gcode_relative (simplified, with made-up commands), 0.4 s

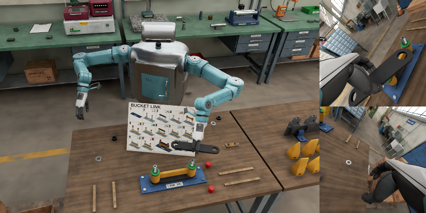R 519 -316 200, 1 0 -100, 100 9 1, 57, tips 15 11 124, 24 83 126, 7 83 125. L 569 371 215, 0 1 -100, -99 -15 0, 43, tips 15 -17 124, 24 -75 125, 6 -75 125. Base. Camera 1408 438 1118, -75 -24 -62, -31 95 2

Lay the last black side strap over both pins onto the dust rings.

T2 G91 G1 X27.5 Y-19.1 Z-5.5 A0.0 B0.0 C5.8 S28.5
